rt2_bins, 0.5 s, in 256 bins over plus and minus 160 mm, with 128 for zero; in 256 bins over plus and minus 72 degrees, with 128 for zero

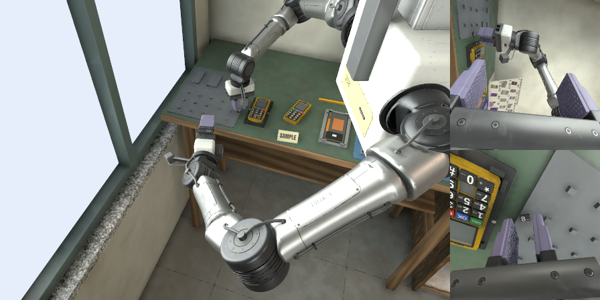R 332 -370 902, 0 0 -100, 96 28 0, 23. L 445 -81 1045, -12 -99 0, 0 0 100, 94. Base. Camera 433 661 1787, -3 -67 -74, -100 4 1

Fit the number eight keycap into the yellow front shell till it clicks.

0 128 128 119 128 128 127 194 128 128 128 128 128 128 0 128 128 128
